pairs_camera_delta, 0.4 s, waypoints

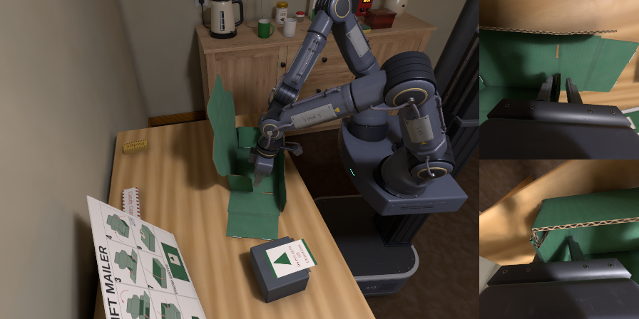R 83 -68 1142, -33 67 67, -11 68 -73, 35. L 57 62 934, -17 71 69, -12 68 -72, 27. Base. Camera 758, -1 -73 -68

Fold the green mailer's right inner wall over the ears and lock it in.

R: position x=+1 y=-6 z=+4 rotation rx=+0.4 ry=+0.1 rz=+0.2 grip=-29 | L: position x=+0 y=+0 z=+0 | base forward=+0 left=+0 turn_left=+0.0
